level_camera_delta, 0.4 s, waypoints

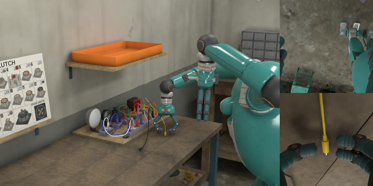R 135 736 1935, -1 98 -18, 100 0 -7, 26, tips 0 -22 130, 12 21 131, -12 21 131. L 229 427 1329, 0 100 0, 25 0 97, 126, tips 0 75 145, 12 -74 147, -12 -74 147. Base. Camera 752, 0 26 96, 100 0 0

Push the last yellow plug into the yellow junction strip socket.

R501516500500500500501t500500500i500500500m500501499 L500500500 B500500500
